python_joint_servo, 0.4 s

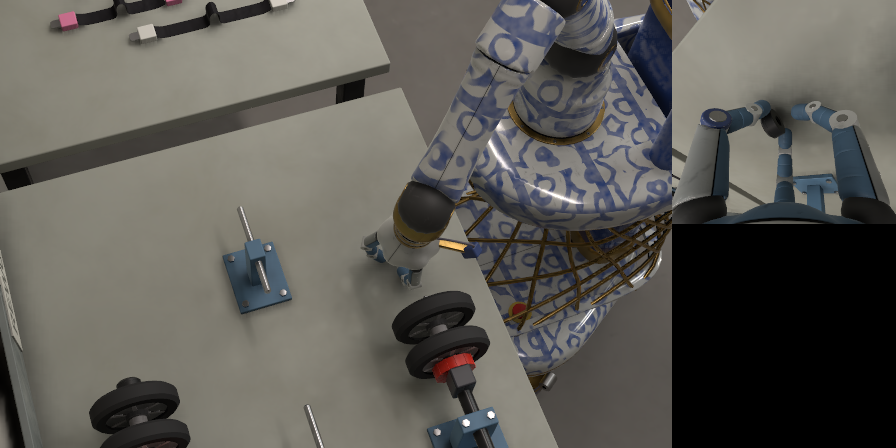R joints -29 24 2 117 -13 46 14, 404 163 20, -1 -18 -98, 89 45 -9, 30, tips 0 -26 147, 16 9 144, -21 14 146. Torso joints 442. Base. Camera 810 806 1537, -20 -43 -88, -93 37 3
arm.servo_j([-0.508, 0.423, 0.041, 2.033, -0.235, 0.802, 0.245])
arm.gripper.move(0.030)
arm.move_thumb(0.000, -0.026, 0.147)
arm.move_index(0.016, 0.009, 0.144)
arm.move_middle(-0.021, 0.014, 0.146)
torso.move(0.442)
base.move(0.000, 0.000, 0.000)

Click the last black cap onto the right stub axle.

arm.servo_j([-0.492, 0.417, 0.051, 2.045, -0.218, 0.779, 0.228])
arm.gripper.move(0.018)
arm.move_thumb(0.000, -0.022, 0.146)
arm.move_index(0.019, 0.011, 0.145)
arm.move_middle(-0.020, 0.010, 0.145)
